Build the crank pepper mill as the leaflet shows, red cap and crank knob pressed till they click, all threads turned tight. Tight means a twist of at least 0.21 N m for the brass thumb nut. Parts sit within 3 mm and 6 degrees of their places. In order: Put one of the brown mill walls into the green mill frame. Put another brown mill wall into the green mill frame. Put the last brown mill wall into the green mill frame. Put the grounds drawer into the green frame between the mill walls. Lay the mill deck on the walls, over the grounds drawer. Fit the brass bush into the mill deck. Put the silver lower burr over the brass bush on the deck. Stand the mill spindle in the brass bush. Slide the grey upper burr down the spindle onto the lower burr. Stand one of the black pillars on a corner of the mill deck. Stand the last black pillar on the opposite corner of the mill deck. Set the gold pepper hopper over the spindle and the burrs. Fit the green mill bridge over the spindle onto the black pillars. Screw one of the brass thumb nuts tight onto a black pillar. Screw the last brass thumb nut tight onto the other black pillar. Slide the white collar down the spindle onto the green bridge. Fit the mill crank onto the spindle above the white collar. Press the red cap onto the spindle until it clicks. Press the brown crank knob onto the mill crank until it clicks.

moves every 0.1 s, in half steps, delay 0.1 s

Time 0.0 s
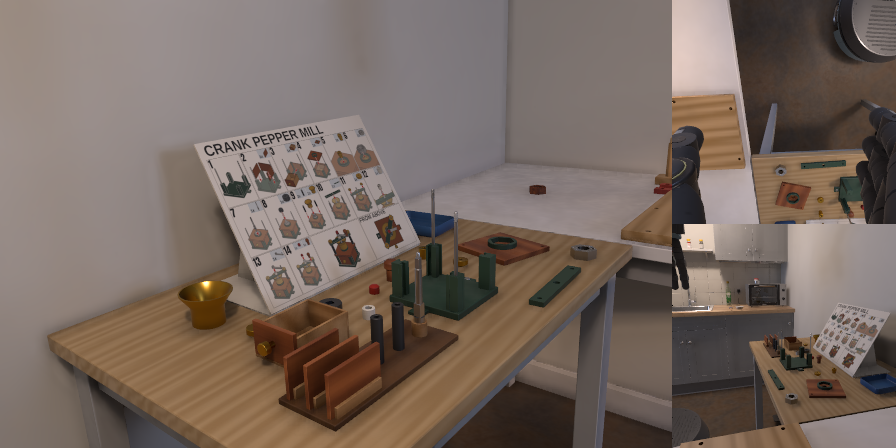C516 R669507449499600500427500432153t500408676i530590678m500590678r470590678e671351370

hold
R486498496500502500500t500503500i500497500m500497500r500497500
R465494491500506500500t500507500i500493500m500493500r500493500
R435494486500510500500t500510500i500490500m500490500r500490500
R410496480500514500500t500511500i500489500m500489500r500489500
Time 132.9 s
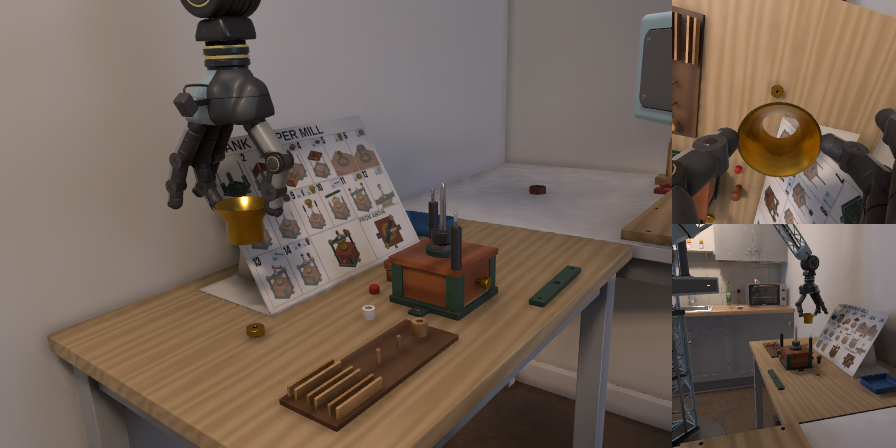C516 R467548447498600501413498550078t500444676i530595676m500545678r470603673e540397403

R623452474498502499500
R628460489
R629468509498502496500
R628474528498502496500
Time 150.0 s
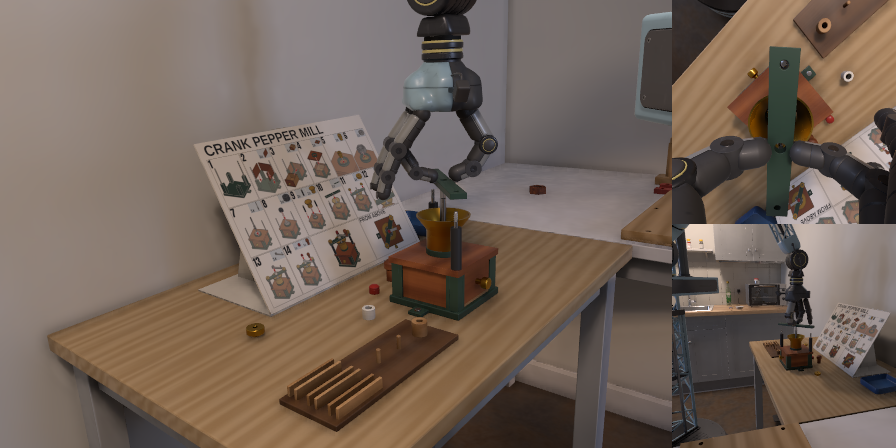C516 R536554471498600499400498493016t500477659i530594677m500515661r470596676e585388427

R502512501
R501510498
R501510498
R500510500
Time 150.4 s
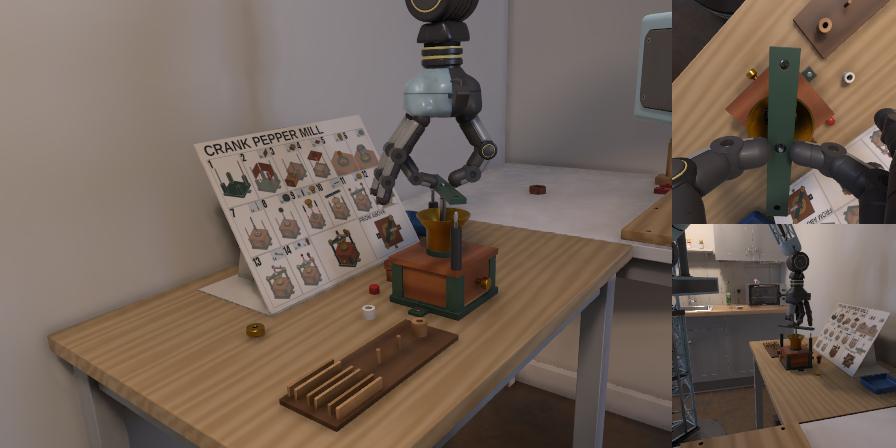C516 R536556471498600498400498493016t500477659i530594677m500515661r470596676e585390429

R500510500
R500510500
R500510500
R500510500
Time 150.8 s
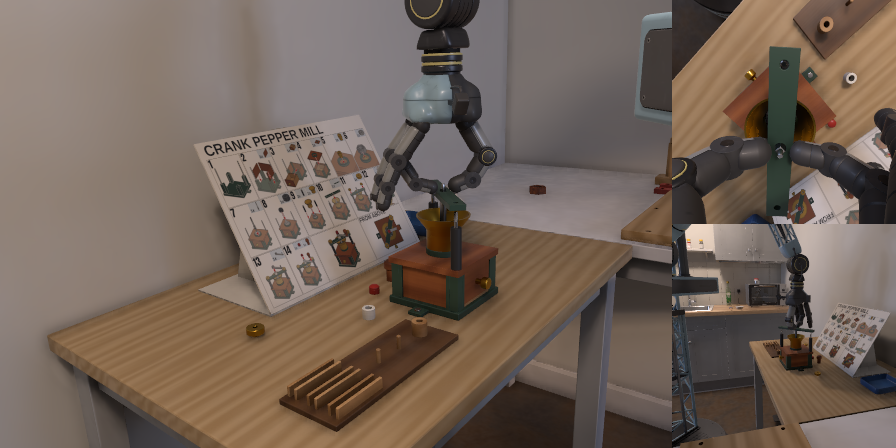C516 R536558471498600498400498493016t500477659i530594677m500515661r470596676e584392430

R500510500
R501510498
R500510500
R500510500
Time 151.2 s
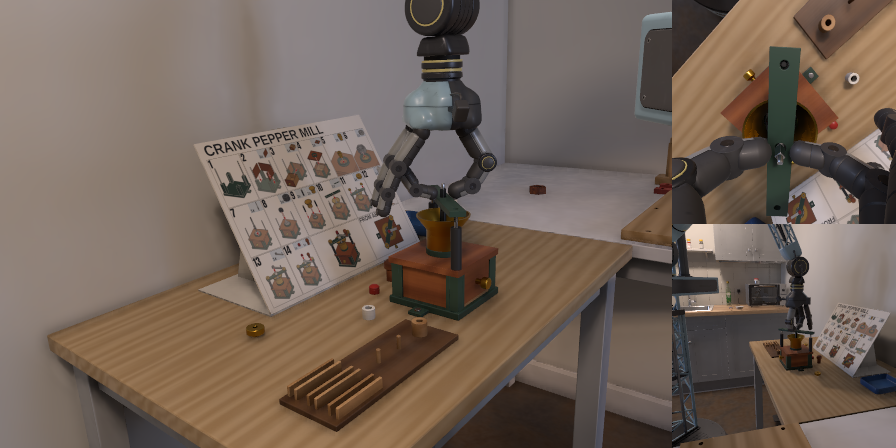C516 R536561471498600498400498493016t500477659i530594677m500515661r470596676e583393431

R500508500
R500508500
R500510500
R500510500
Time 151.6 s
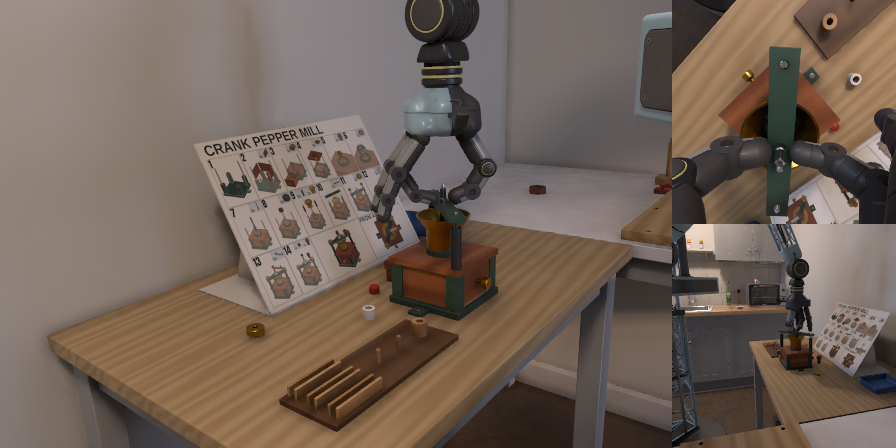C516 R536563471498600498400498493016t500477659i530594677m500515661r470596676e582394432

R500510500
R501508498
hold
R500500500
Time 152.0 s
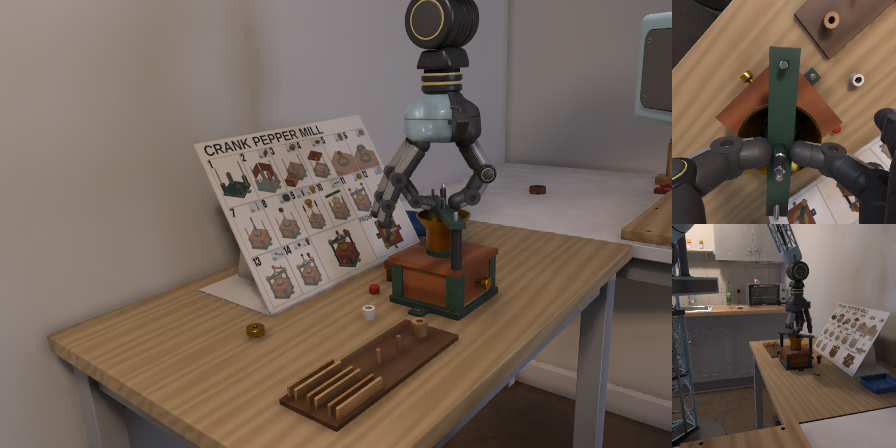C516 R536565471498600498400498493016t500477659i530594677m500516660r470596676e581396433

hold
hold
hold
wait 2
Rt500514492m500479488r500499500
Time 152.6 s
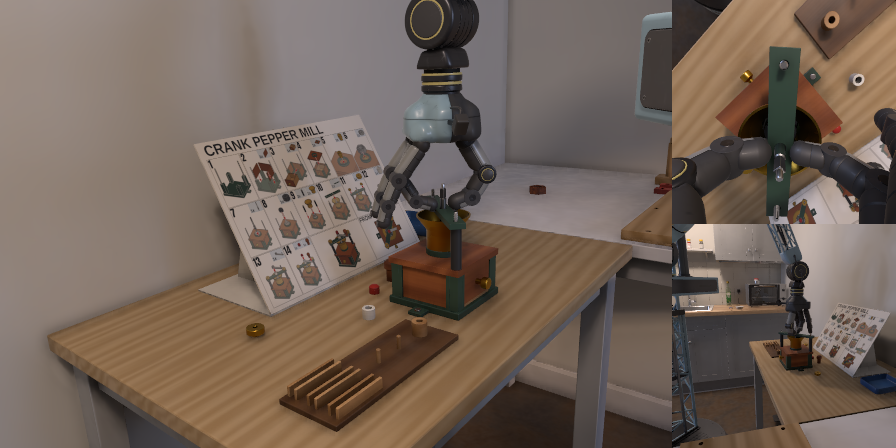C516 R536565471498600498400498493016t500476659i530594677m500515661r470596676e581396433

R499500497t500505497m500492496
R499498497t500499500m500500501r500501500
R498492499m500501500r500501500
R500478500t500499500
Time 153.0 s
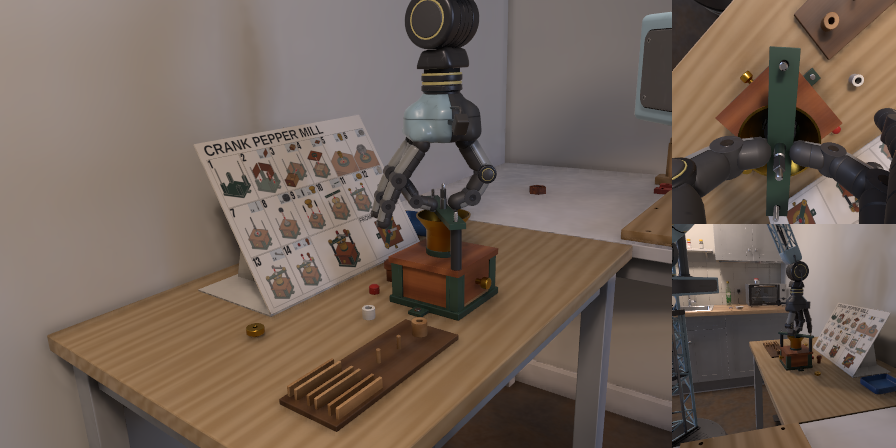C516 R536565471498600498400498493016t500476659i530594677m500515661r470596676e581396433

R500464500t500498500m500502500
R501458498t500498500i500509496m500505500r500508496
R498458499500498500500i500517491m500506499r500516491
R492464497500494500500t500500499i500521487r500517490
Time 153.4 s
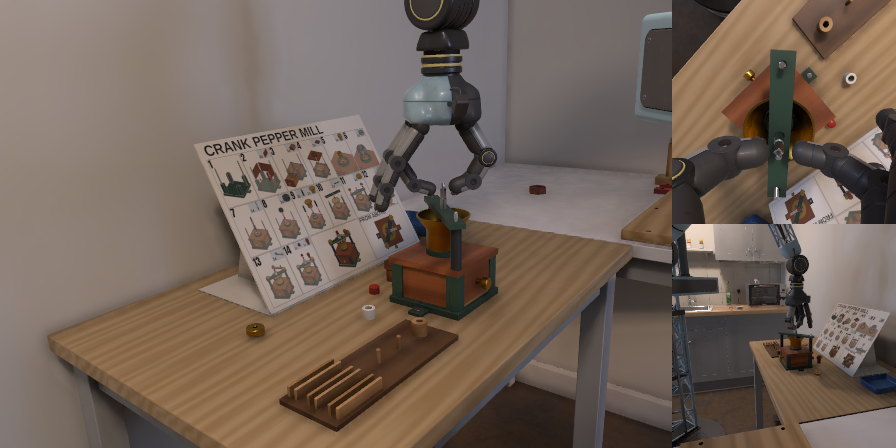C516 R535556471498600498400498493022t500474659i530602673m500519661r470603673e584390429

R483468493500492500500t500501499i500520486r500514490
R472478488498488499500i500514489r500511492
R461484486498484499500t500501500i500510492r500511491
R451490484500480500500
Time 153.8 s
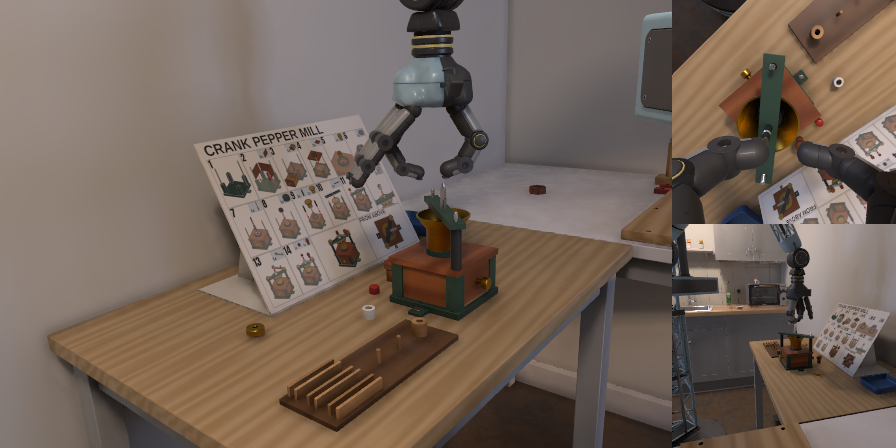C516 R531551469498600498401498486024t500475658i530620660m500522660r470618663e585388427

R440492479500476500500r500504496
R427494473500468500500r500504496
R416498471500462500500
R412504470500460500500
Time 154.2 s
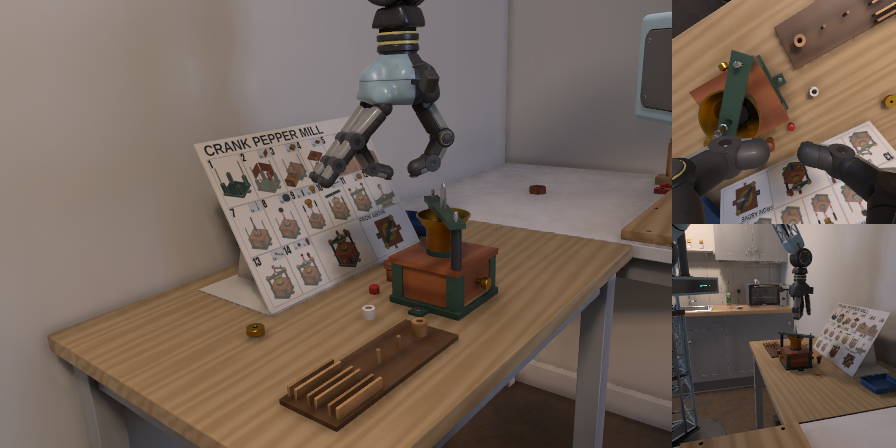C516 R517550464499600498406498466024t500475658i530624657m500522660r470620661e580389426

R417510469500464500500
R433520474500472500500
R452528482502480501500
R475522491501490503500
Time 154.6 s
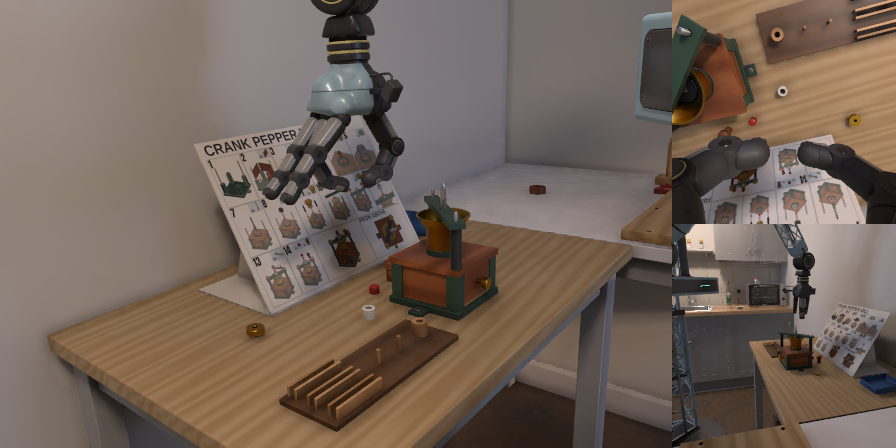C516 R502553459500600497417498445024t500475658i530624657m500522660r470621660e571395427

hold
hold
R503498499500500500500
R500500500
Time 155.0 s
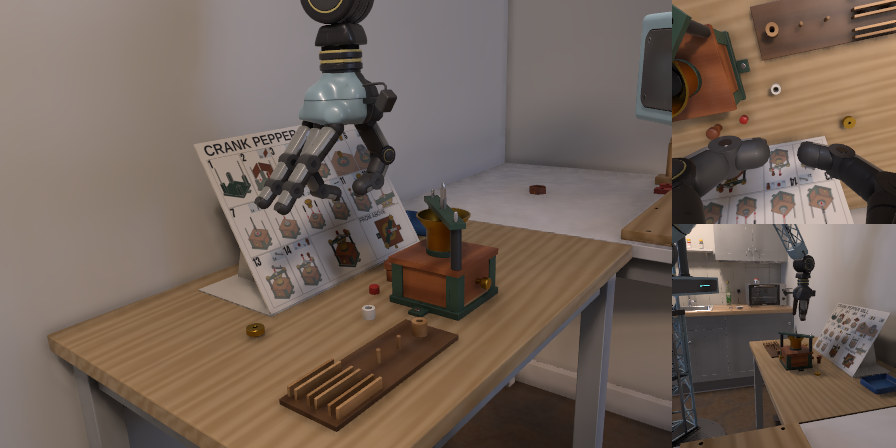C516 R500555458499600497418498442024t500475658i530624657m500522660r470621660e569397428

hold
Rt500493508m500508508
Rt500474518m500529518
Rt500450520m500547519
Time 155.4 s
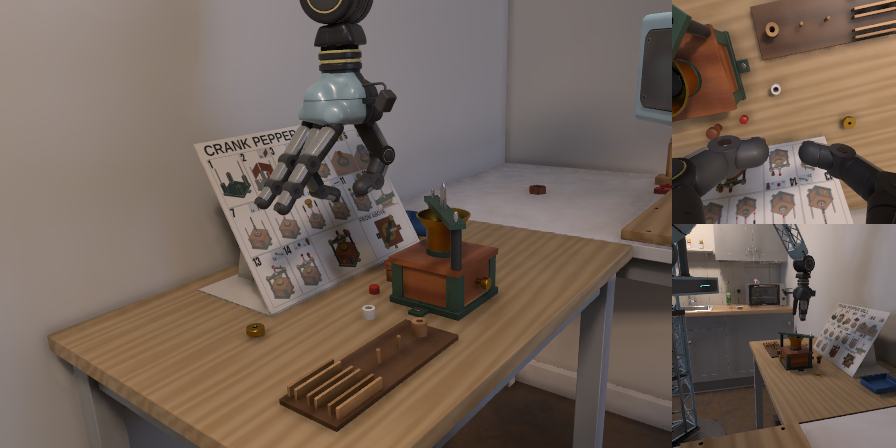C516 R499555458499600497418498442039t500469665i530624657m500531668r470621660e568397428

Rt500443512m500554511
hold
Rt500473497m500525498
Rt500487497m500512498
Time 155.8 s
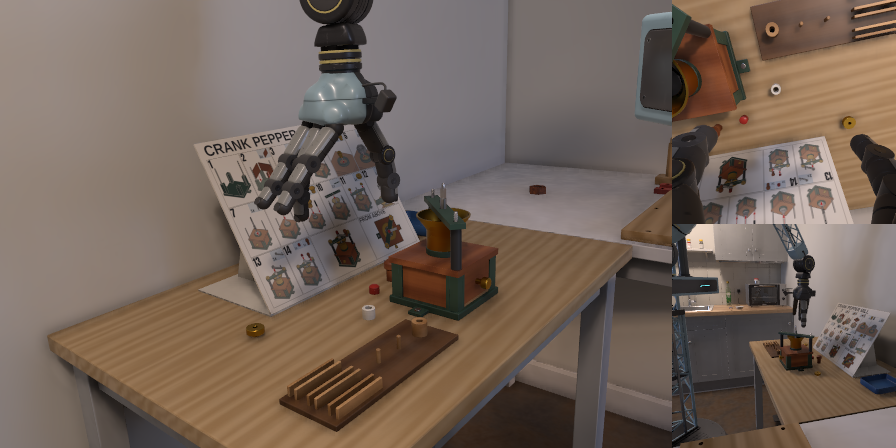C516 R499555458499600497418498442142t500416679i530624657m500582680r470621660e568397428

hold
R497498498t500499499m500499499r500504497
R483496493500496500500t500504500m500494500
R463496487500492500500t500508500m500491500
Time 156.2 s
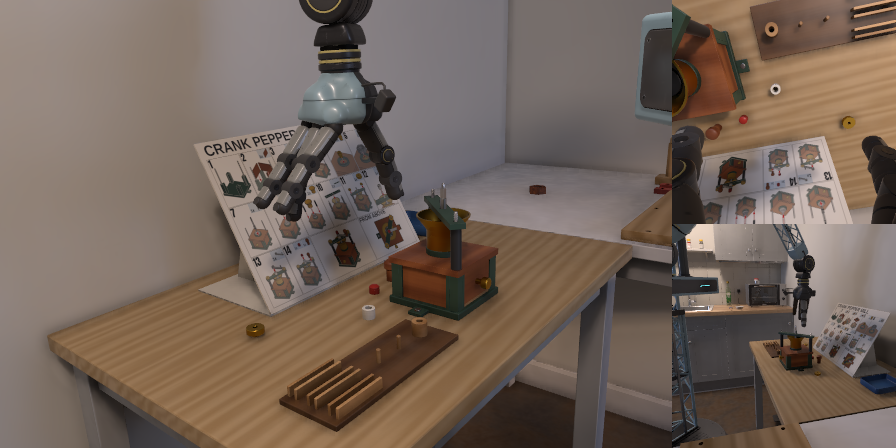C516 R498555457499600497419498442153t500410677i530624657m500587678r470623658e568398428

R438504478500486500500t500510500m500490500
R421512471500480500500t500510499m500489499
R413522468503476499500t500509499m500489499
R410534469502472501500t500507499m500490500
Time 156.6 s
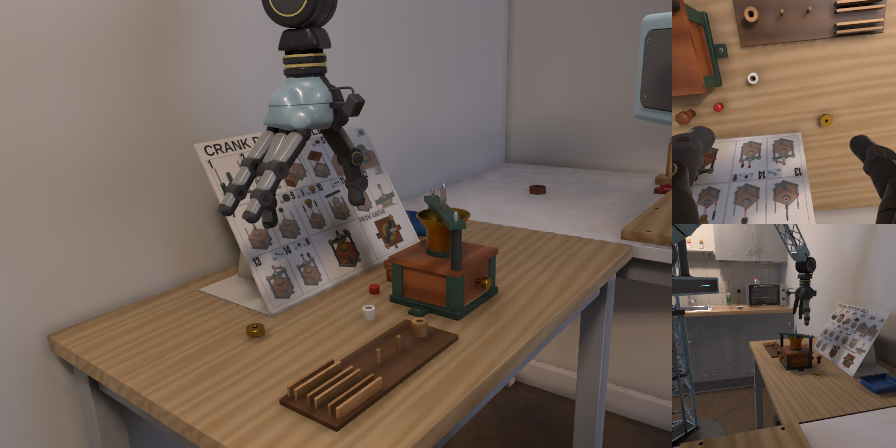C516 R483557452500600498427498431129t500421676i530624657m500574678r470625657e559404427

R417550469502470501500t500506499m500490500
R428566474502468501500t500506499m500489500
R442580478502470501500t500507500m500488500
R455586484503472502500t500508500m500488500
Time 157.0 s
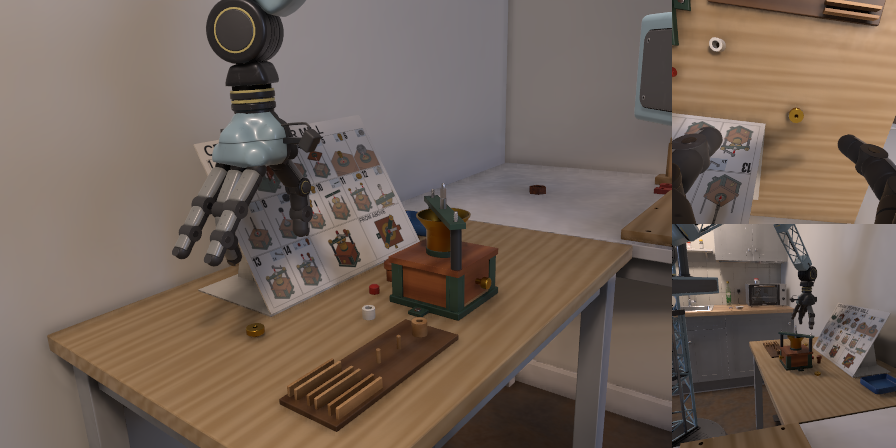C516 R469568447501600498443499418113t500427676i530624657m500563678r470625657e549414428

R472586491503476502500t500509500m500488500
R484578494501480503500t500509500m500488500
R493564496501486503500t500509500m500488500
R497550498501490503500t500509500m500488500
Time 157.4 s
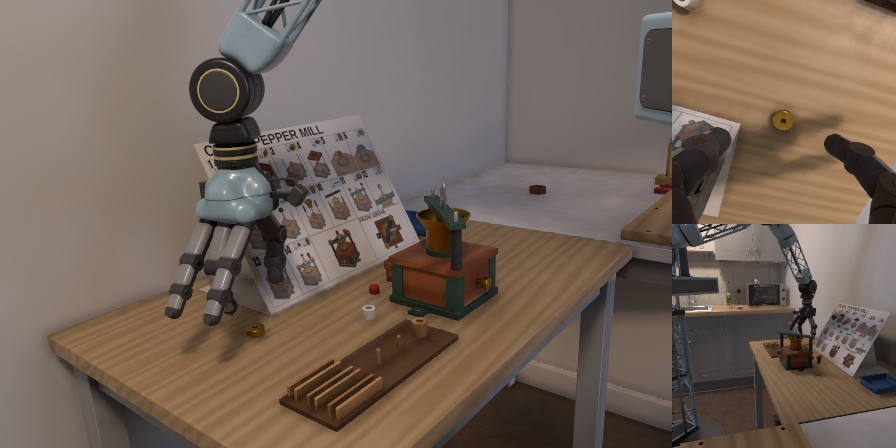C516 R463585445500600499457499410090t500436676i530624657m500549678r470625657e540429430

R498526499t500510500m500488500
Rt500510500m500490500
R502498501t500510500m500495500
Rt500510500m500497500
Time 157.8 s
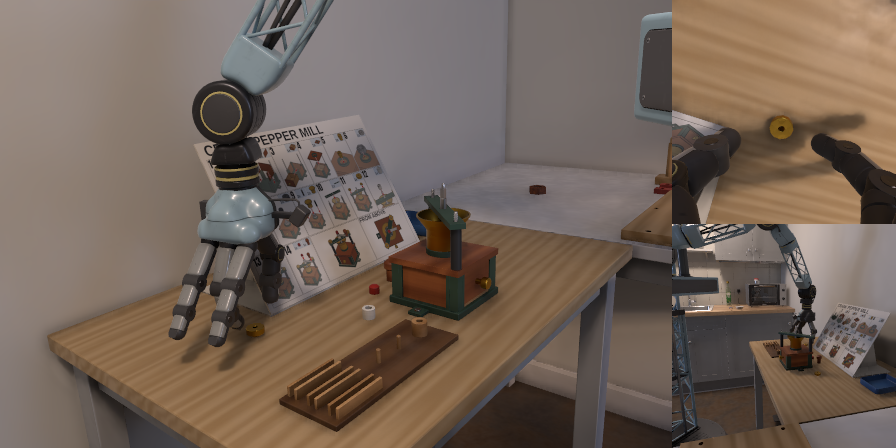C516 R463590445499600499460499409065t500448676i530624657m500536678r470625657e538434431

Rt500511500
Rt500512500
Rt500501500m500497500
Rt500507499i500497503m500486497r500496503
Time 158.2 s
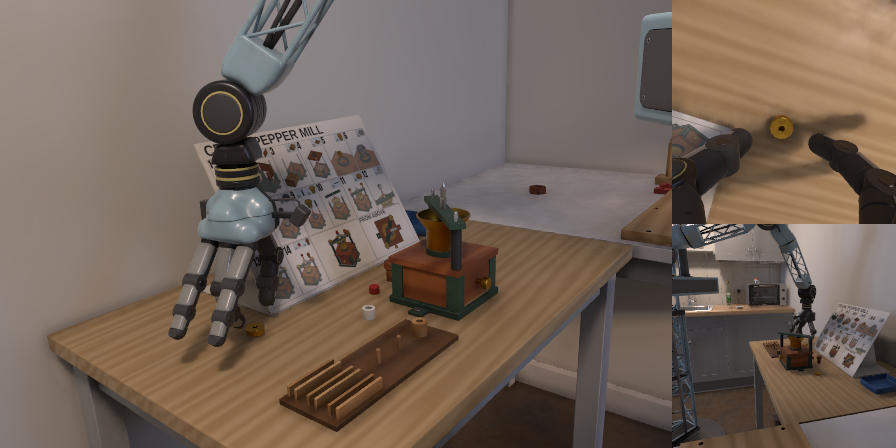C516 R463590445499600499459499409054t500458676i530624657m500535678r470625657e538434431

Rt500502500i500501499m500499500r500500499
R502504501t500505500m500500501r500501499
R503514499501496498500t500505500m500501501
R504524501t500505500i500501499m500496500
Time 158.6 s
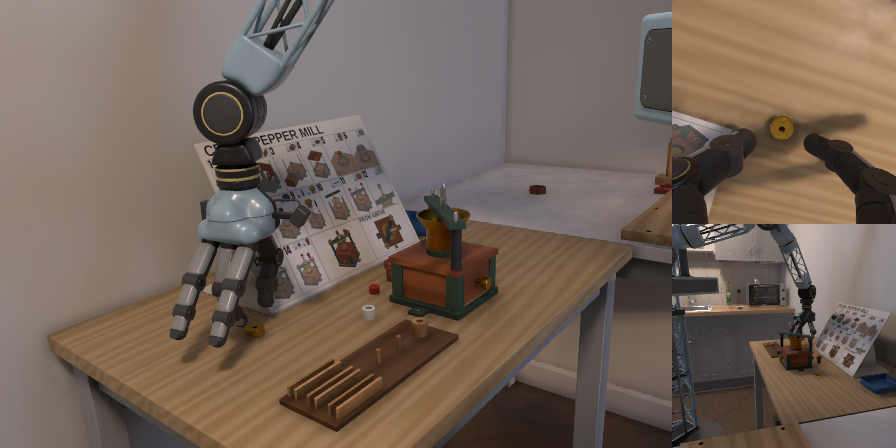C516 R463591445499600499460499409046t500461676i530624657m500531678r470624657e538434431

R502528501500496500500t500505500m500495500
R502528501t500505500m500495500
R502520501t500505500m500496500
R500512500t500505500m500495500
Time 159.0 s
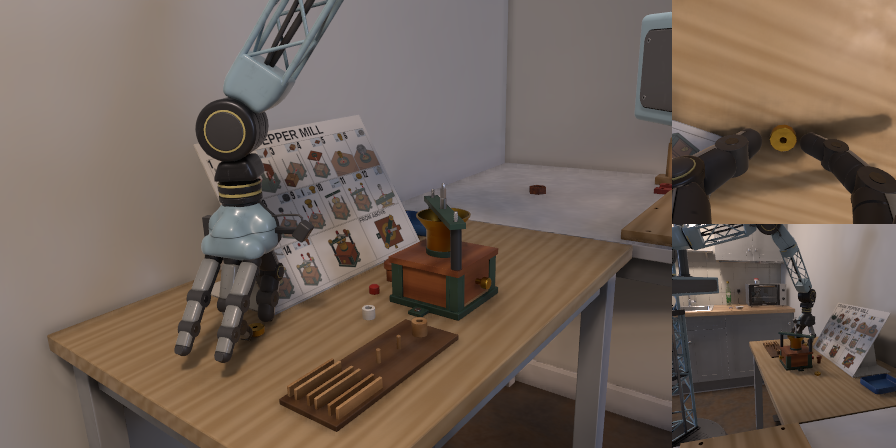C516 R463597445500600499462499408034t500467676i530625657m500525678r470625657e537439431

Rt500505500m500495500
Rm500495500
Rt500505500m500495500
R501502498500500500500t500505500m500495500
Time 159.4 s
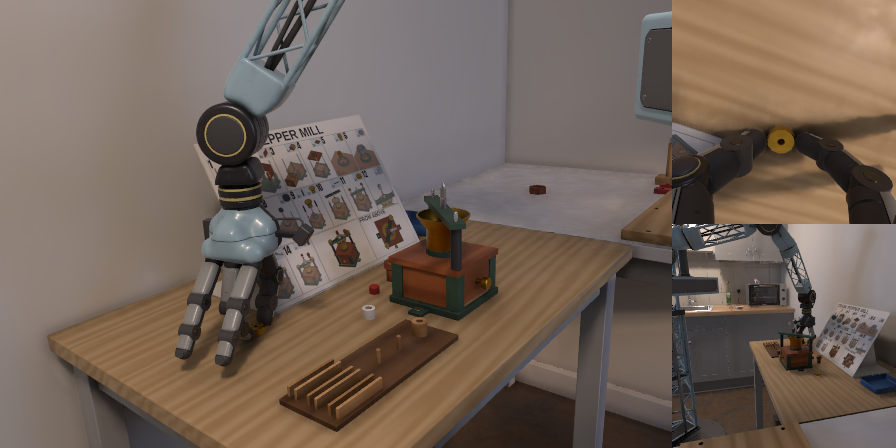C516 R463597445500600500462500408027t500471676i530625657m500521678r470625657e537439431

Rt500501500m500499500
Rt500505498i500496504m500492497r500496504
Rt500508497i500493506m500487495r500493506
Ri500493506r500493506
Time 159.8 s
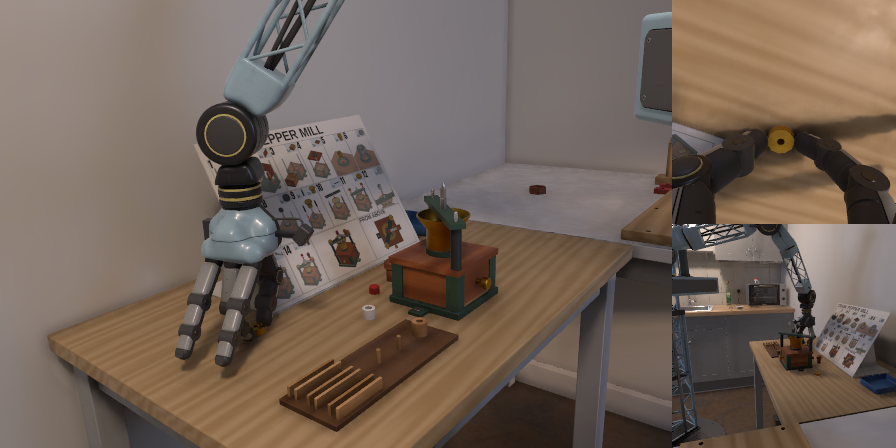C516 R463597445500600500462500408024t500472676i530624658m500519678r470624658e537439431

Rt500508498i500492506m500487496r500492506
R499500497t500508498i500492506r500492506
R499498497i500492506r500492506
R501496498i500492505r500492505
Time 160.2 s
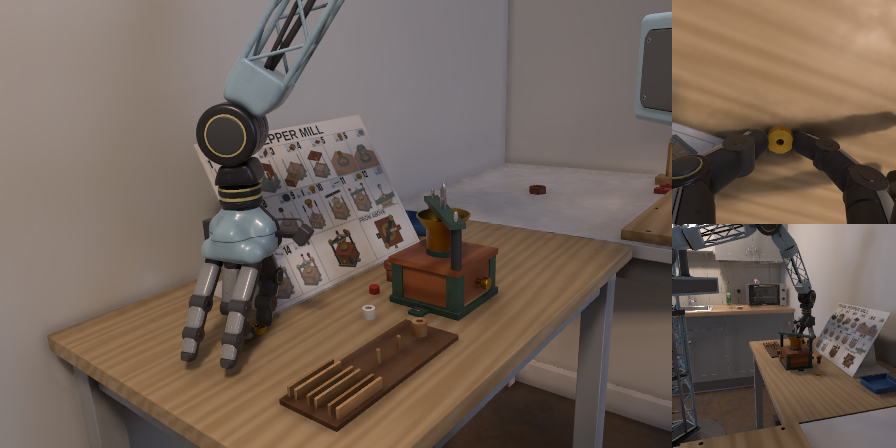C516 R463597445500600500462500408022t500473676i530614666m500518678r470614665e536439431

R500490500i500492505r500492505
R502472501500496500500i500492505m500488495r500492505
R505450503500490500500i500492505r500492505
R513424506500484500500i500492504r500492504
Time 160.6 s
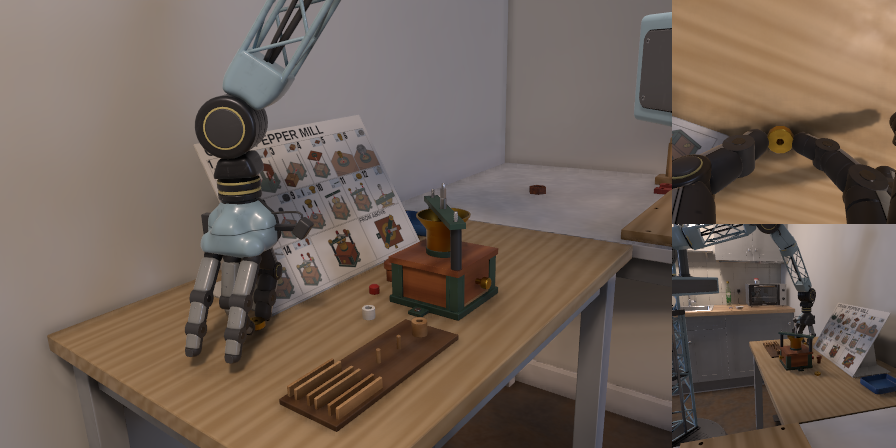C516 R463593445500600500464500407022t500473676i530605672m500518678r470605671e537437431

R523408513500478500500
R538396523500470500500
R558396536500464500500i500496501r500496502
R577404547498460499500
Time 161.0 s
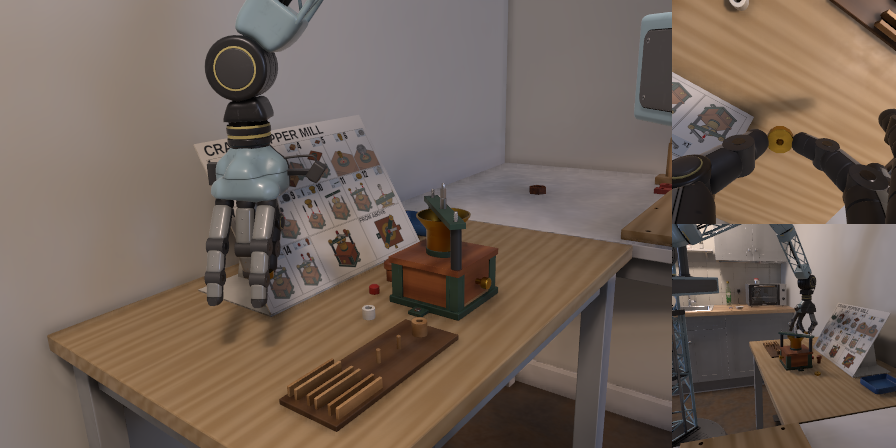C516 R469574449499600501482500402022t500473676i530598675m500517678r470598675e547423432

R591420554498456499500
R600436559498454499500
R606450564498454499500
R609460568498454499500
